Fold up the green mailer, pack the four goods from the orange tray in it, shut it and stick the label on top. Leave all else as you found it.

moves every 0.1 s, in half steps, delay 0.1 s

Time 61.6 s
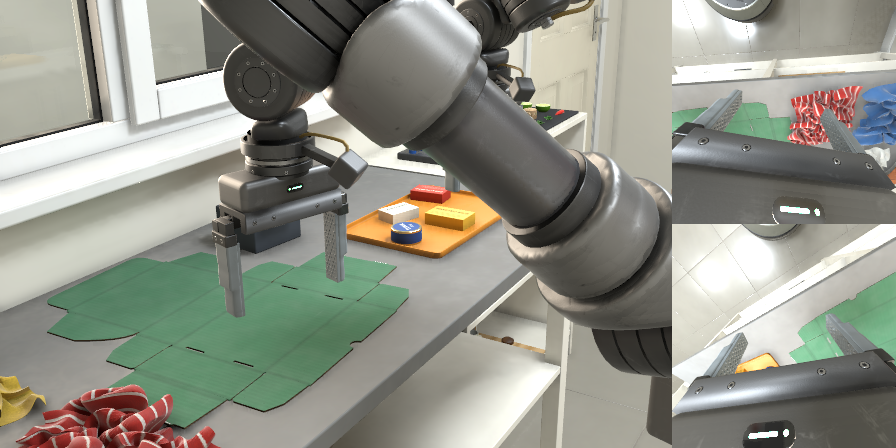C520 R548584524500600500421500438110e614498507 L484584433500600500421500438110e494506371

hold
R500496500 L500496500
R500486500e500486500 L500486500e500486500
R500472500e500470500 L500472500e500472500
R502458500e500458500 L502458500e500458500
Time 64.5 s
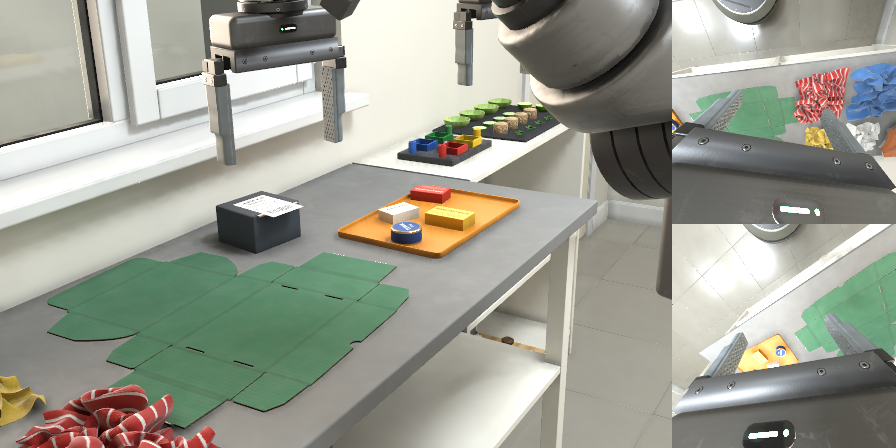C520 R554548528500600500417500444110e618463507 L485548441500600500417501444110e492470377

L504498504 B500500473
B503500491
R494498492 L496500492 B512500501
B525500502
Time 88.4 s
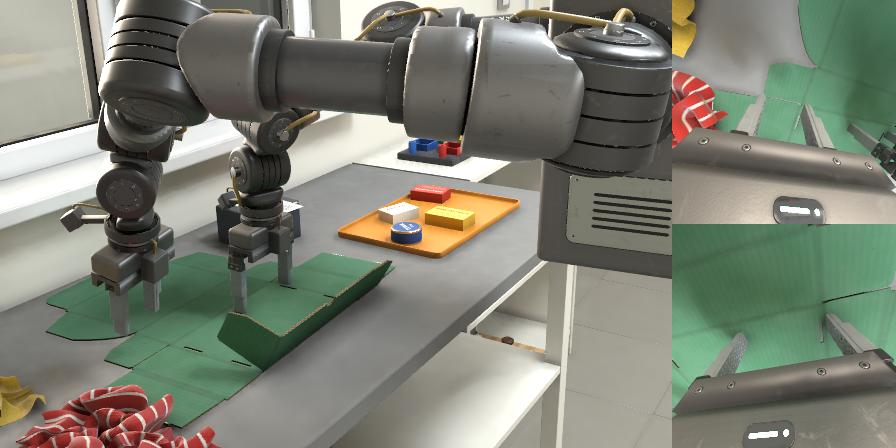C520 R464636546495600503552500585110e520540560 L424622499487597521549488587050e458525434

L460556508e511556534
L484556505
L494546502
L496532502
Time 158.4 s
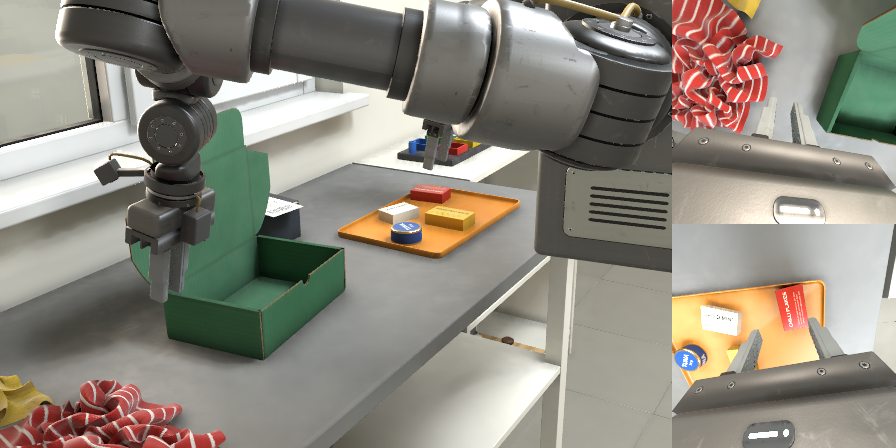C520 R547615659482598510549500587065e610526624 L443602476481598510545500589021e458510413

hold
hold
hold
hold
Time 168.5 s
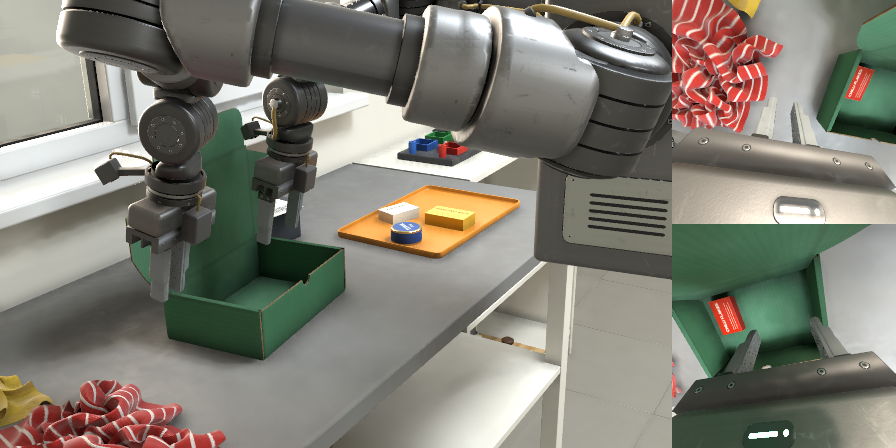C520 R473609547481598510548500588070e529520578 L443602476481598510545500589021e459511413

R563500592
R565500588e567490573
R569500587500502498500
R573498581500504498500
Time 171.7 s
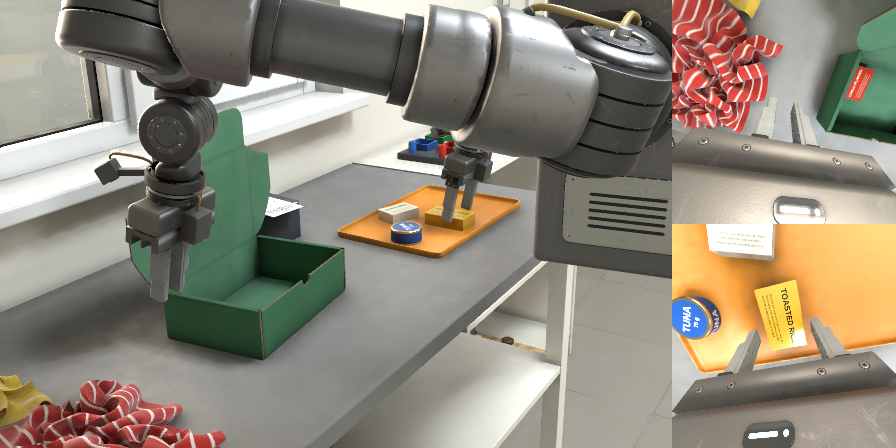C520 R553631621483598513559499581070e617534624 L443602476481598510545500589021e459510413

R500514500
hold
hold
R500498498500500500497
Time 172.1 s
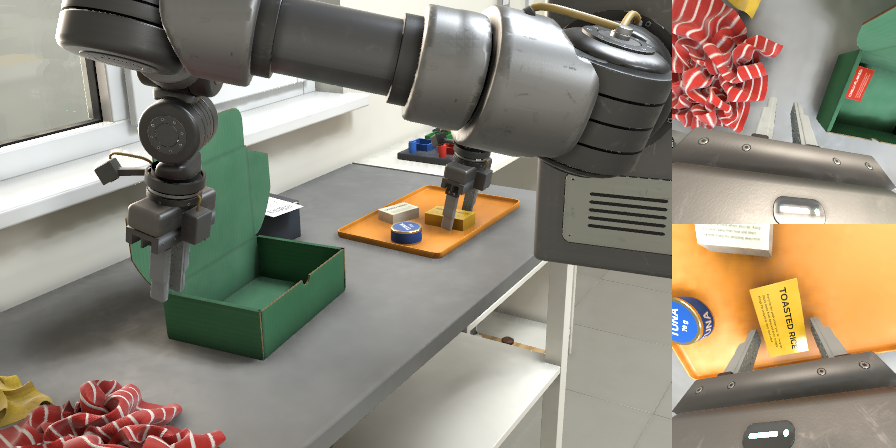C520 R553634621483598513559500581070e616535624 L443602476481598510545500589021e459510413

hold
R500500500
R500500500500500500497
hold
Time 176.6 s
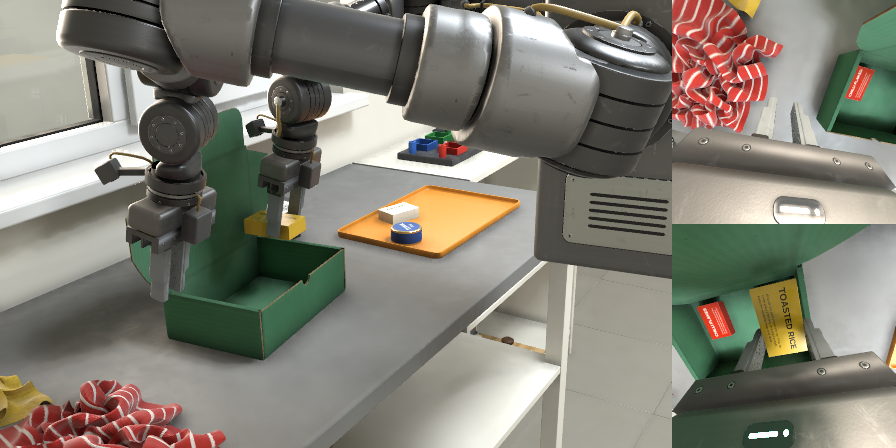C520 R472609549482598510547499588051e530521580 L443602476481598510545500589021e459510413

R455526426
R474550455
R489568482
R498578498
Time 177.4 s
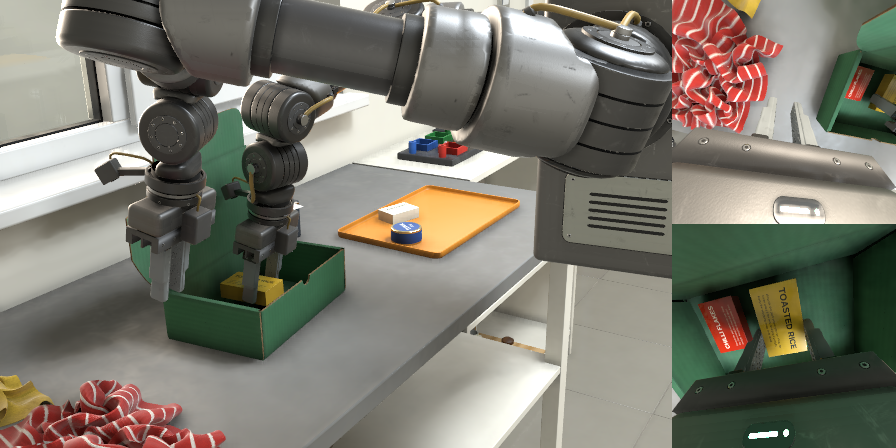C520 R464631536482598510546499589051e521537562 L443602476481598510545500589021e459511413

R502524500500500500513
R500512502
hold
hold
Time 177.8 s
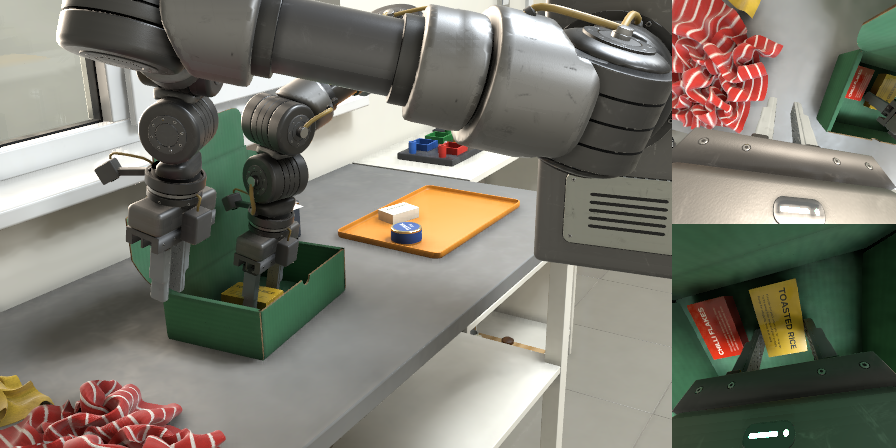C520 R464635536482598510546499589062e520540561 L443602476481598510545500589021e459510413

hold
R502500500
hold
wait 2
R500468500
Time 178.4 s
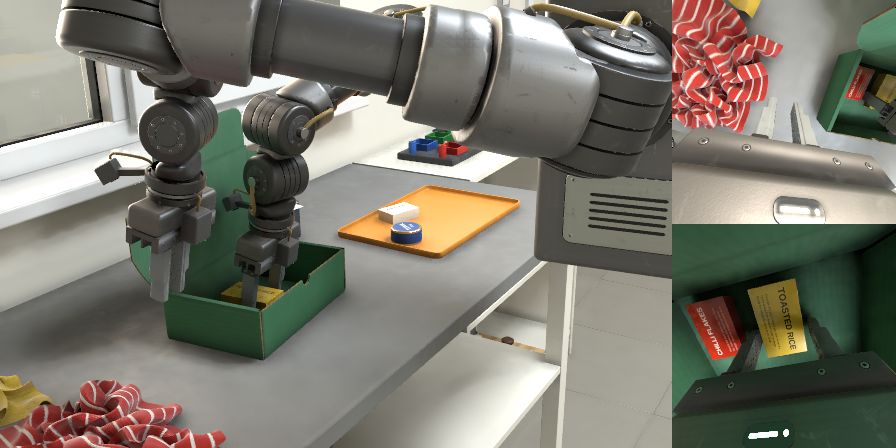C520 R464635536482598510546499589064e520540561 L443602476481598510545500589021e459511413

R500434500
R500402500e505426514
R506396504500500500522
R521412531500502500500
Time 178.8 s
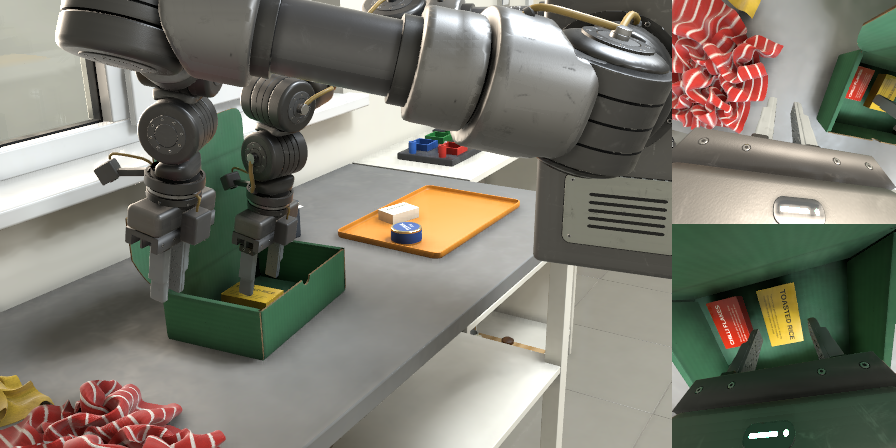C520 R464623536482598510546500589064e521532563 L443602476481598510545500589021e459511413

R540440562500506500500
R553468586500510500500
R560486596498510500500
R562498596498510498500
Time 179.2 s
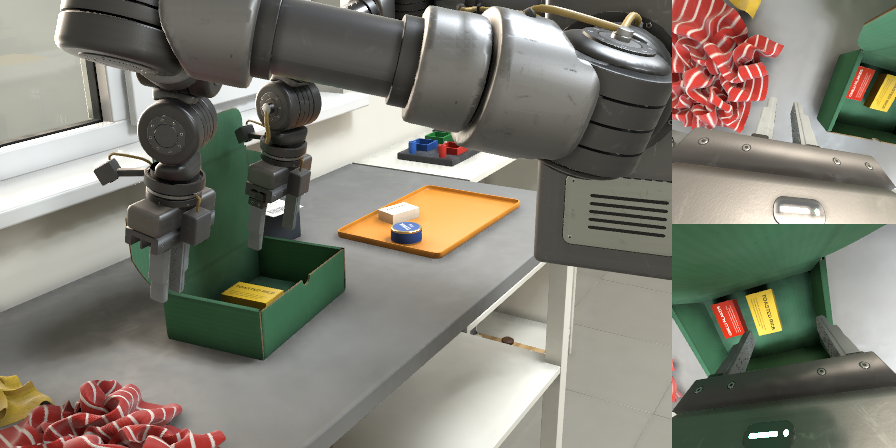C520 R471609547481598511549499587086e528521576 L443602476481598510545500589021e459511413

R564498596500510498500e563488580
R563498594500510500500
R561498594500510500500
R562500598500512500500
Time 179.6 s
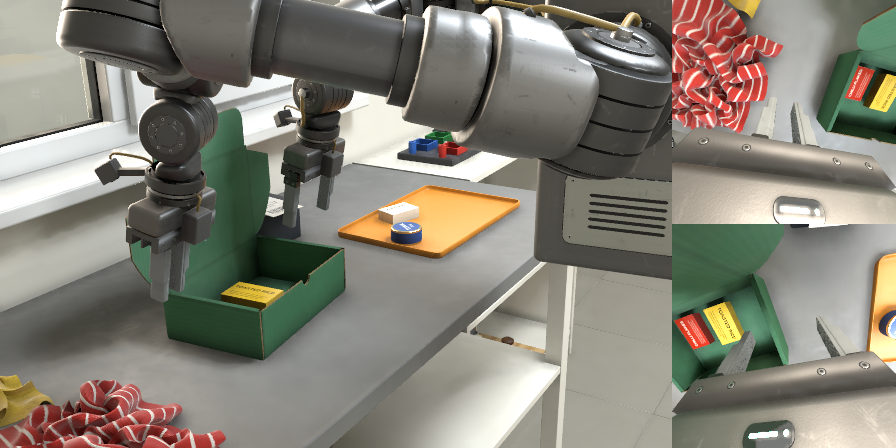C520 R484609567482598512556500583086e541520593 L443602476481598510545500589021e459511413

R562500598500516498500
R562500598500518498500
R562500596500520500500
R560502596502520500500e574498545
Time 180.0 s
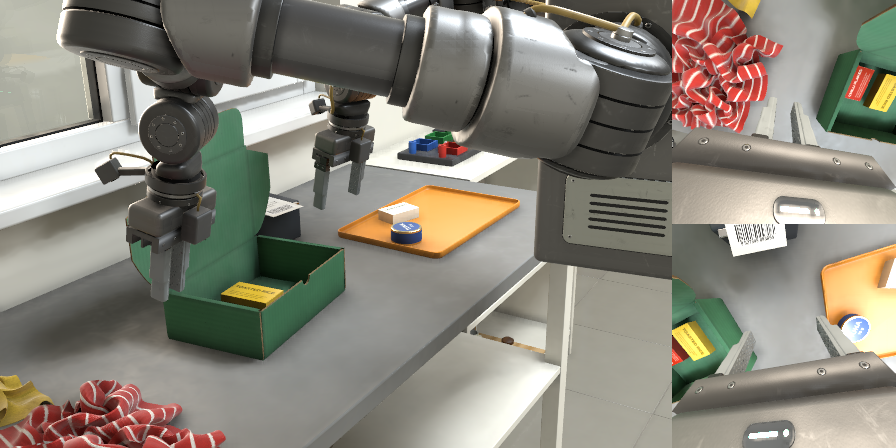C520 R497609587484598513564500577086e556520607 L443602476481598510545500589021e459511413

R560502596502520500500
R560504596500520500500
R559508592500518500500
R553512584500514500500
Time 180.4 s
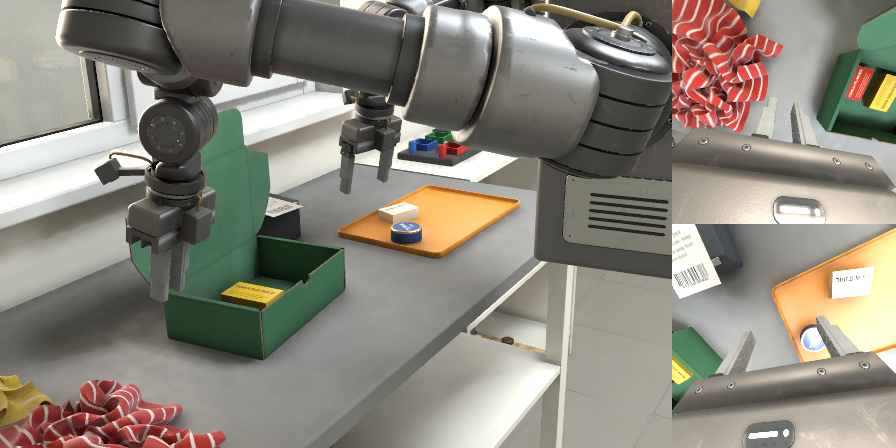C520 R509609607486598516574500567086e572521616 L443602476481598510545500589021e459511413

R547514576
R543518570
R542520566
R536518557e536506509
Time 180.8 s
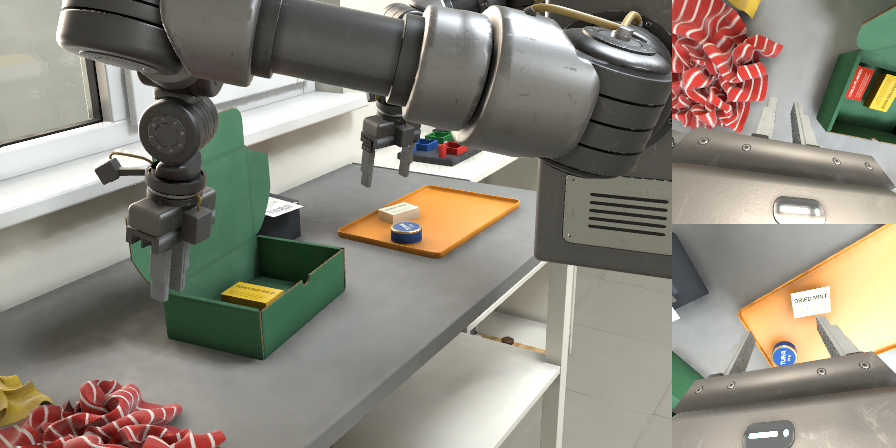C520 R519612624487598516578500562086e585524620 L443602476481598510545500589021e459511413

R528514545
R515508525
hold
hold
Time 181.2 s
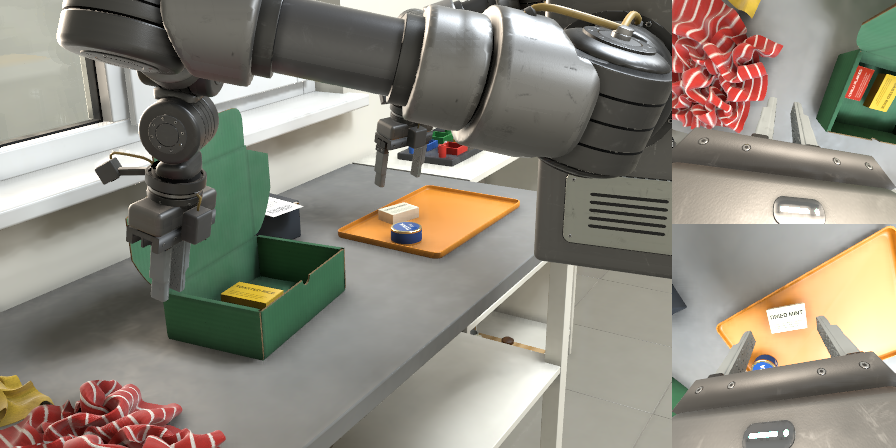C520 R525616633487598516578500562086e591525622 L443601476481598510545500589021e459511413

hold
hold
R500524502
R500548504
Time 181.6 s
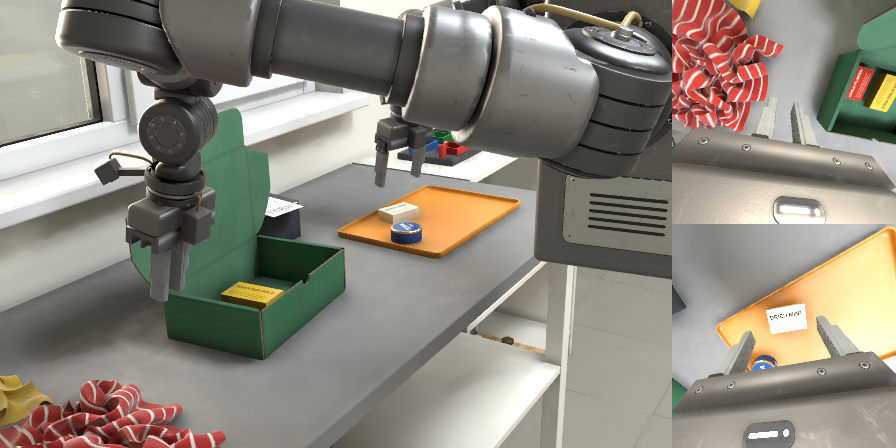C520 R525616633487598516578500562086e591525622 L443602476481598510545500589021e459511413

R502562504
R500558502
R500550500
R500538500
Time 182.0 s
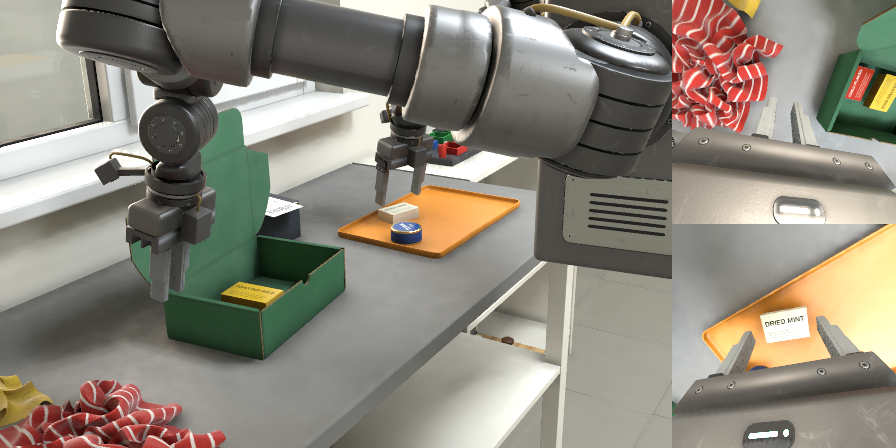C520 R525627634487598516578500562086e589531622 L443602476481598510545500589021e459511413

R500530500
R500524498
R500514500
hold
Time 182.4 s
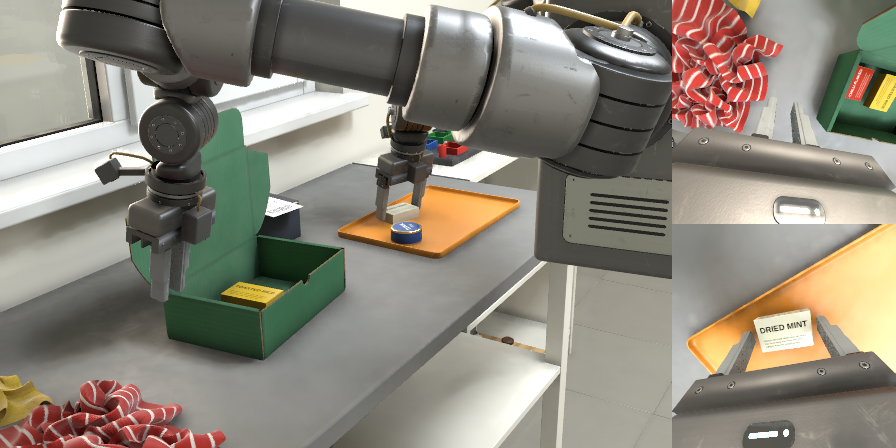C520 R525634634487598516578500562086e587535622 L443602476481598510545500589021e459511413

hold
R500500498500500500497
hold
hold
R500500500500500500497
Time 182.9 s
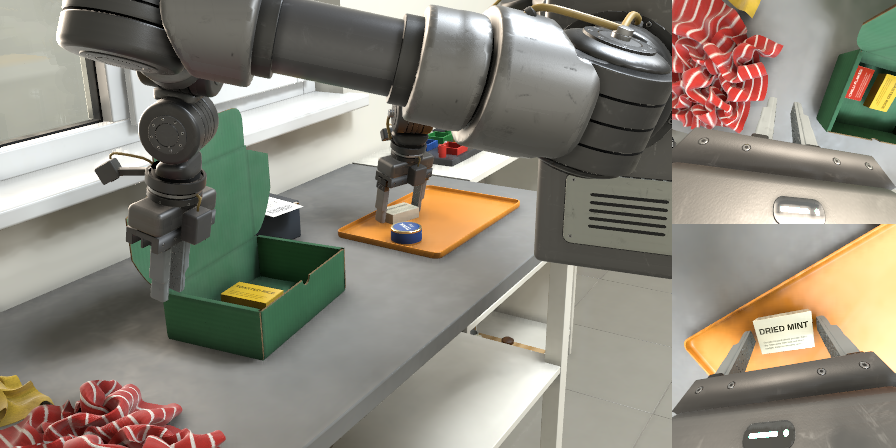C520 R525634634487598517578500562086e587536622 L443602476481598510545500589021e459511413

R502500500500500500497
hold
R500498500500500500497
hold
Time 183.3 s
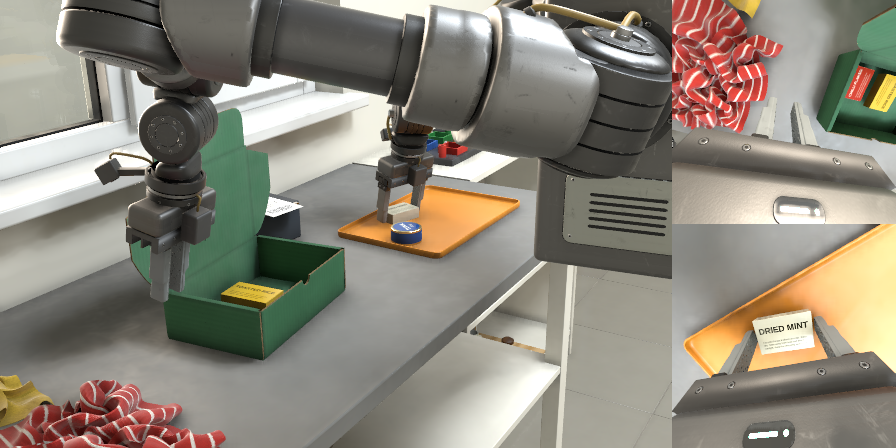C520 R525634634487598517578500562080e587536622 L443602476481598510545500589021e459511413

R500500500500500500497
hold
R500500500500500500497
hold
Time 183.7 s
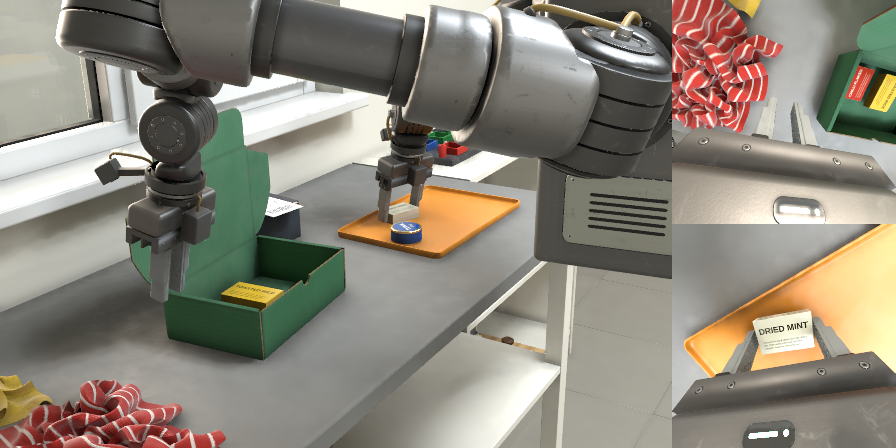C520 R525634634487598516578500562074e587536622 L443602476481598510545500589021e459511413

R500498498500500500497
hold
R500500500500500500497
hold
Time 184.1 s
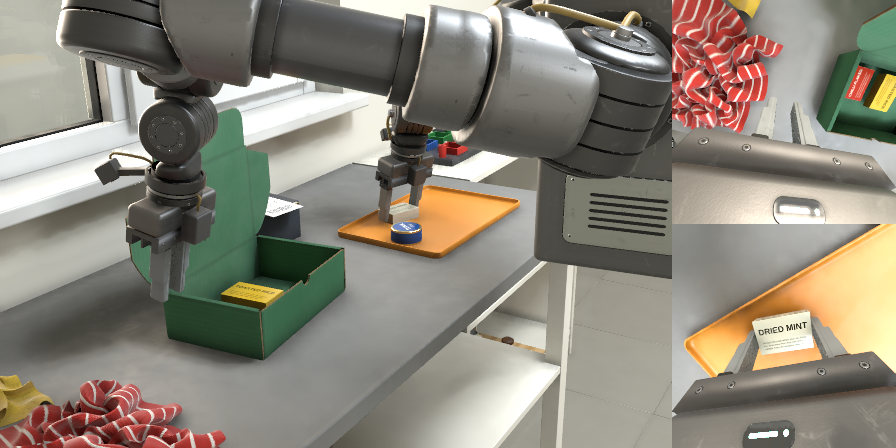C520 R525634634487598516578500562070e587536622 L443602476481598510545500589021e459511413

R500500500500500500497
R500498500500500500497
R500498500500500500497
R500500500500500500497
R500482500
R500452498500500500497
R498420494e514454503
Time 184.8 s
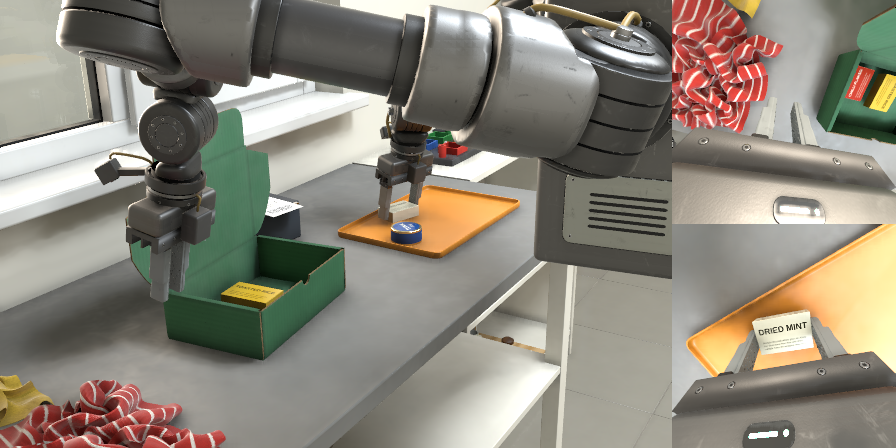C520 R525632634487598516578500562070e587535622 L443602476481598510545500589021e459511413

R496400488e512444500
R485404469500496500500e500446496
R472426439500490498500
R459454414500484498500
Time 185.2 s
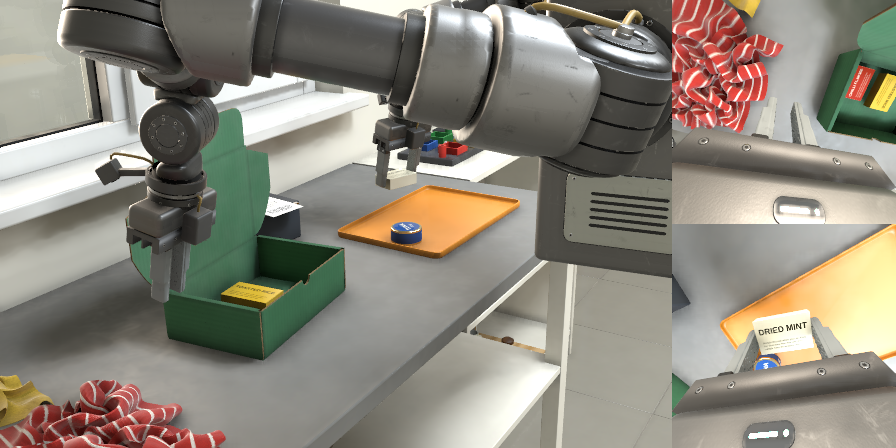C520 R523613630486598516577500564070e590525622 L443602476481598510545500589021e458511413

R452478400500482498500
R450494396500482500500
R450498394500482500500e427492473
R452498394500482500500e427486469
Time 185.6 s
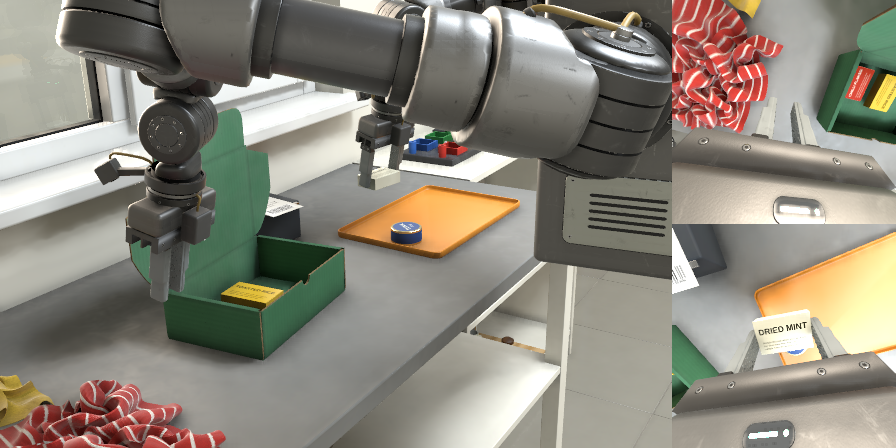C520 R513609609485598515569500573070e579521618 L443602476481598510545500589021e459511413

R452498394500480500500
R450500394498480500500
R450500394498482500500
R450500394500484500500
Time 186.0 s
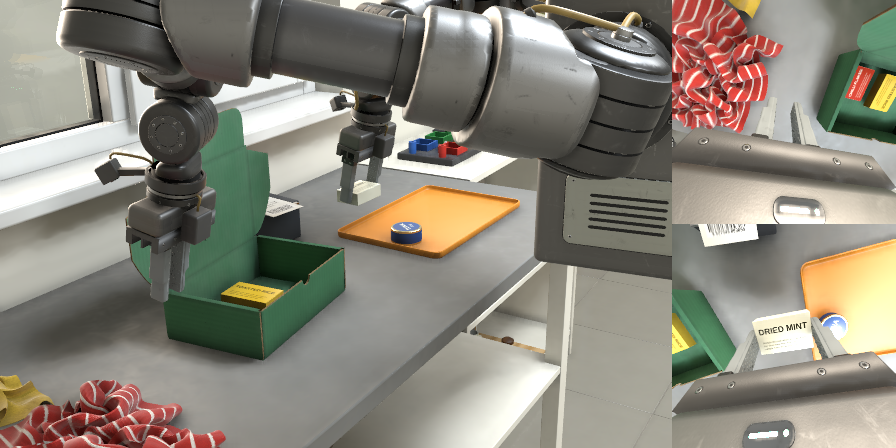C520 R503609587483598512558500581070e564519611 L443602476481598510545500589021e459511413

R450500396500486500500
R448498398500490500500e420496435
R448500396498494500500e421488425
R448502398e425478417
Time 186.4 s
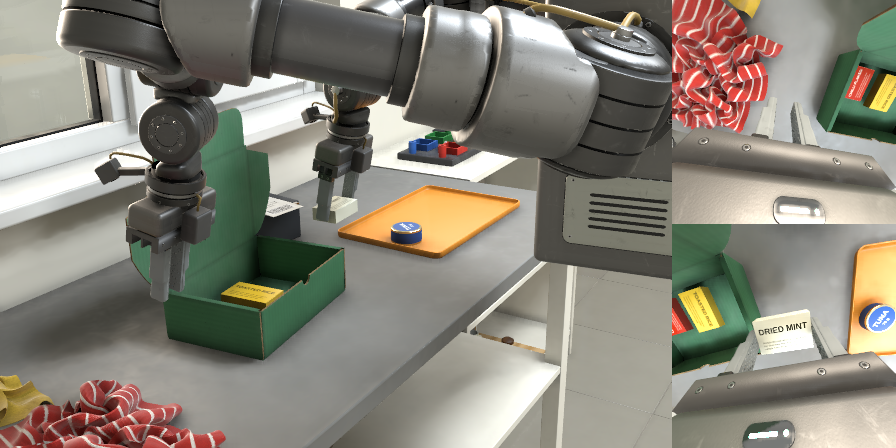C520 R493609566482598511551499586070e547519599 L443601476481598510545500589021e459511413

R448502398500496500500e429486413
R448500398e433496409
R448502398500496500500e439504410
R448502400
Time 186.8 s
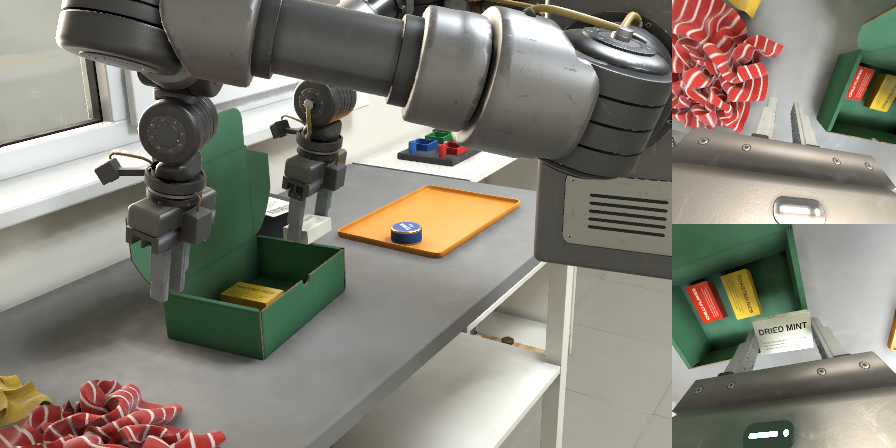C520 R482609544482598511549499587070e532517581 L443602476481598510545500589021e459511413

R448502398500496502500
R450506402500496502500
R451512406
R463532427500498500500
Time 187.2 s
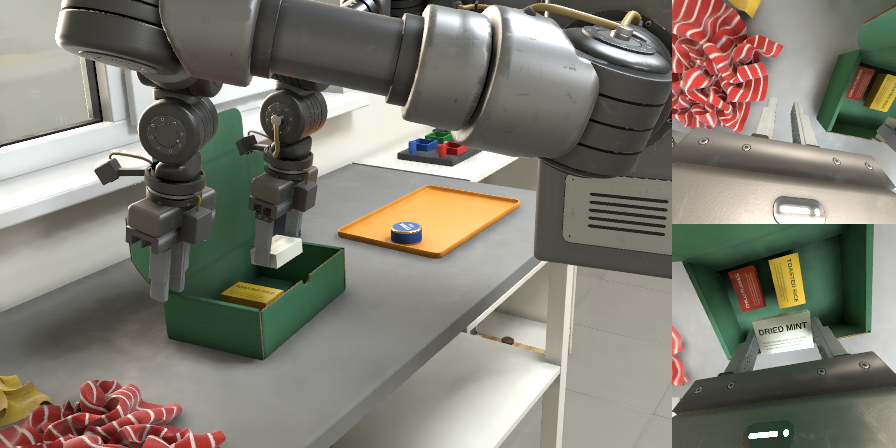C520 R471610524482598510547499588070e521519561 L443602476481598510545500589021e459510413

R478558459
R493576486
R498580500
R500570502
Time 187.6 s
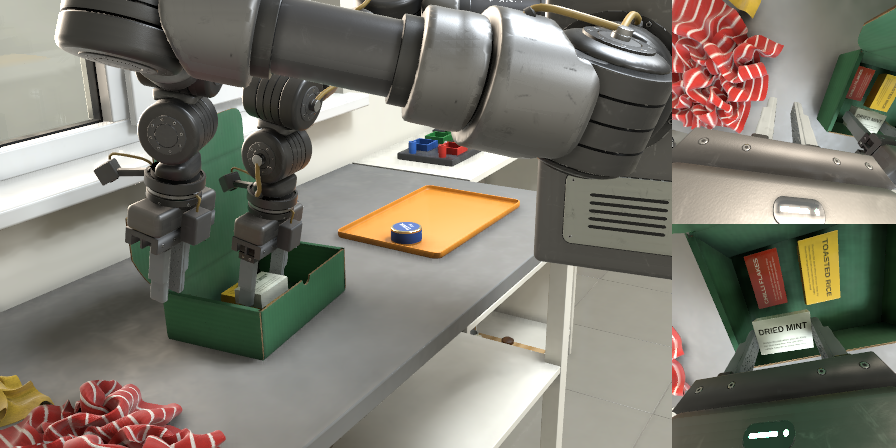C520 R467622516482598510546499589070e517528549 L443602476481598510545500589021e459510413

R502554500
R502536498
R502528500
R500518502500500500513
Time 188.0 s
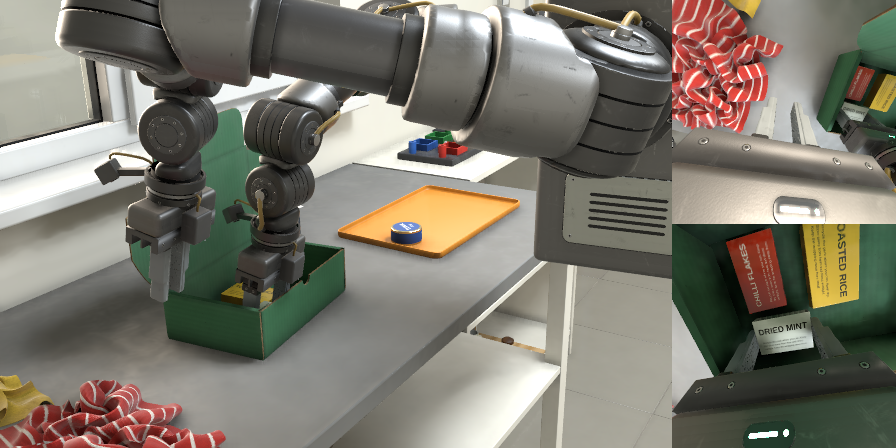C520 R467633516482598510546499589070e516536548 L443602476481598510545500589021e459510413

R500510502
hold
R500500500
hold
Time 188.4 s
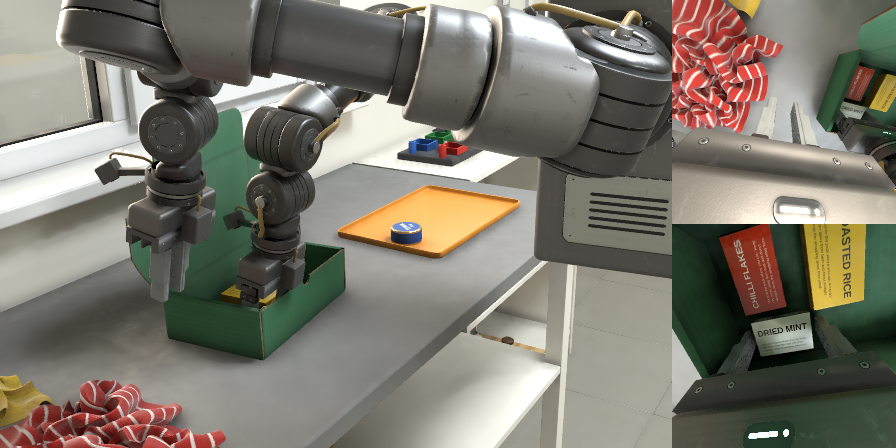C520 R467635516482598510546499589083e517538548 L443602476481598510545500589021e459510413

hold
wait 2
R500468500
R502432500
R502404500498500502500
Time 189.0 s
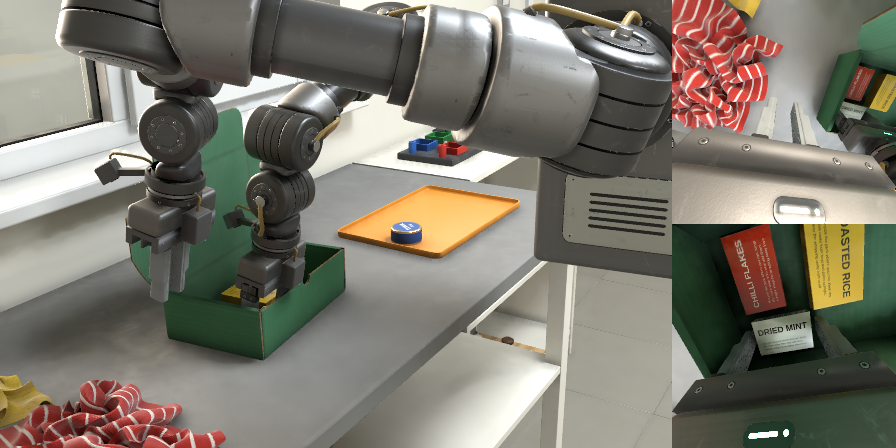C520 R467633516482598510546499589083e517537548 L443602476481598510545500589021e459511413

R506398506498498500497
R515410535498494500500
R526436565500492500500
R535468591500488500497
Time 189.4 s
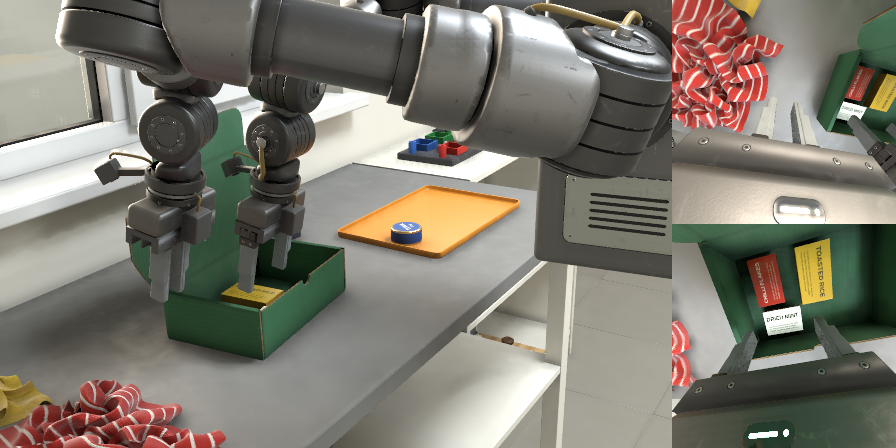C520 R468613518481598509544500590080e519523554 L443602476481598510545500589021e459510413

R538488601500486500500
R542498606500486498500
R542498606500486498500
R542498606500486500500e563490592
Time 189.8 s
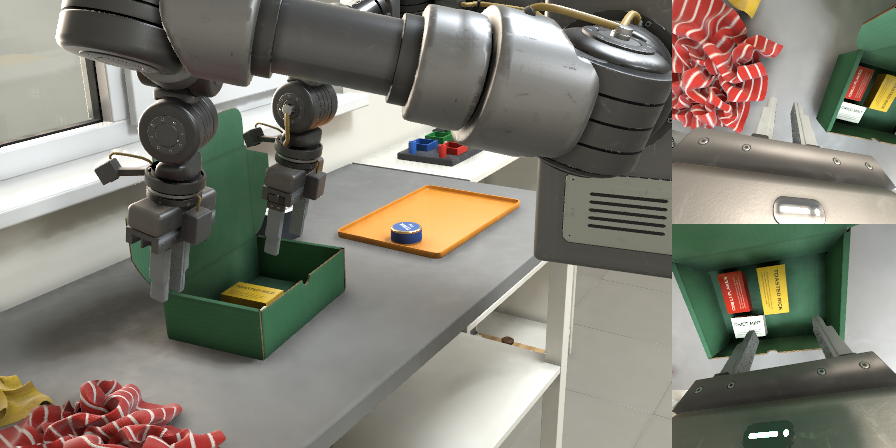C520 R476609538480598507536500593077e527519575 L443602476481598510545500589021e459511413

R542498606500486500500e567490587
R544498606500486500500e571492581
R546500604500484500500e575496577
R552500600500476500500
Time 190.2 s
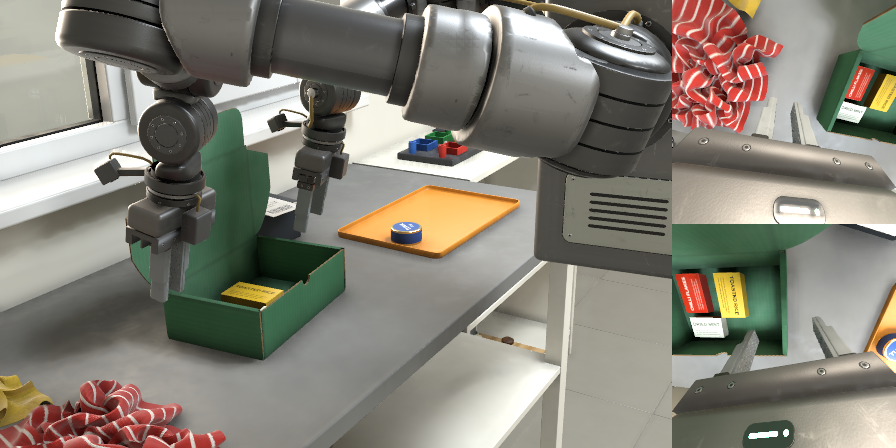C520 R485609560479598505526500597077e541517593 L443602476481598510545500589021e459511413

R558500596500468498500
R563502584500458500500
R569504573500448500500
R572506561500442500500
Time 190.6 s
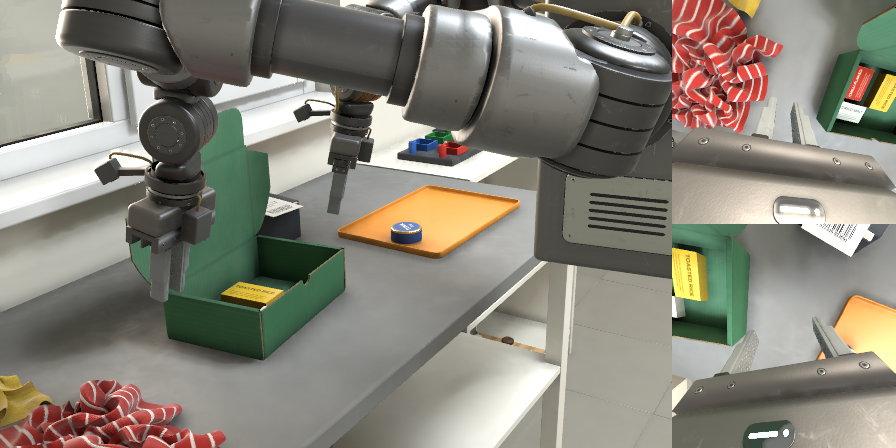C520 R496609580479598501504500600077e559517608 L443602476481598510545500589021e459511413

R570508551500446500500
R568512549500462500500e575502531
R566516547500480500500
R566520547500492500500
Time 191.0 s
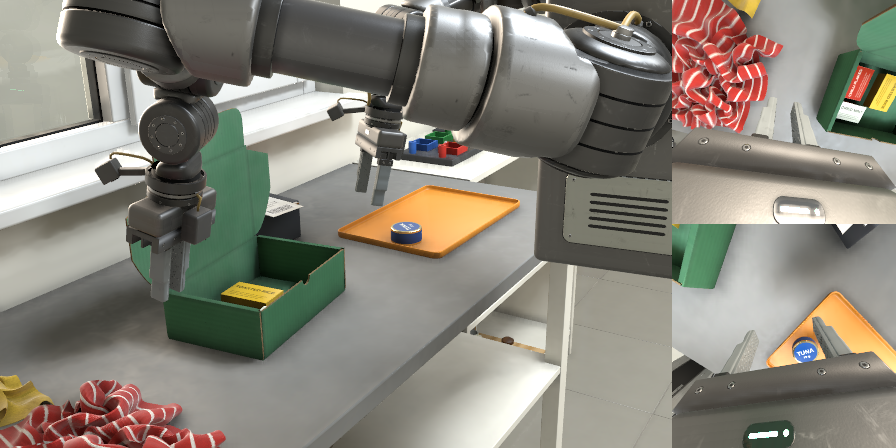C520 R511611592480598493469500595077e577518617 L443602476481598510545500589021e459511413

R566522545
R557520538
R545516530
R523510517
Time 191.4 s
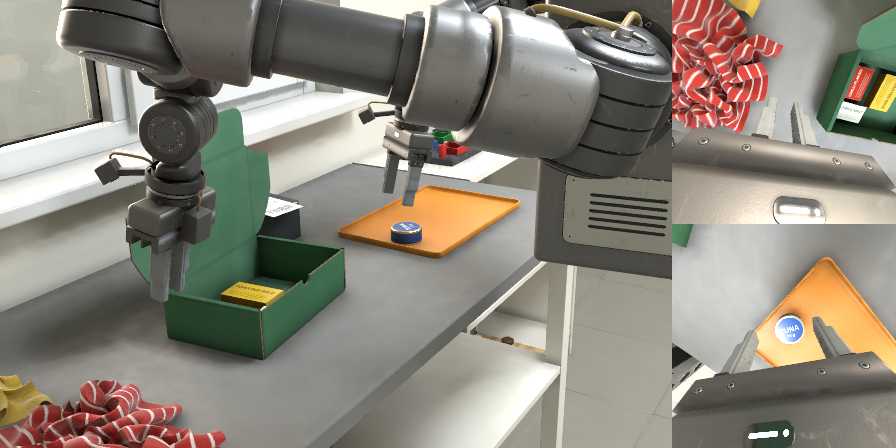C520 R524615601480598492465500594077e592521622 L443601476481598510545500589021e459511413

hold
hold
hold
hold
